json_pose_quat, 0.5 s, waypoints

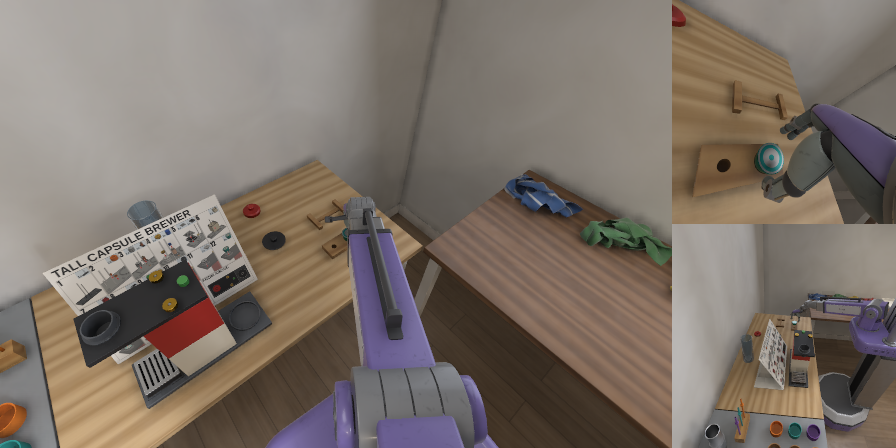R 590 -298 71, 0 0 -100, 86 -51 0, 68, tips 15 6 122, 24 89 123, 6 89 123, -9 31 78, -18 32 70. Base. Camera 21 127 894, 55 -36 -75, -55 -84 0
{"arm": {"position": [0.590, -0.298, 0.071], "rotation": [0.000, -0.868, -0.496, -0.002], "gripper": 0.068, "thumb": [0.015, 0.006, 0.122], "index": [0.024, 0.089, 0.123], "middle": [0.006, 0.089, 0.123], "ring": [-0.009, 0.031, 0.078], "little": [-0.018, 0.032, 0.070]}, "base": [0.000, 0.000, 0.000]}

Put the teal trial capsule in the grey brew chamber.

{"arm": {"position": [0.589, -0.297, 0.045], "gripper": 0.044, "thumb": [0.015, 0.019, 0.122], "index": [0.024, 0.077, 0.123], "middle": [0.006, 0.075, 0.123], "ring": [-0.009, 0.031, 0.076], "little": [-0.017, 0.032, 0.070]}}
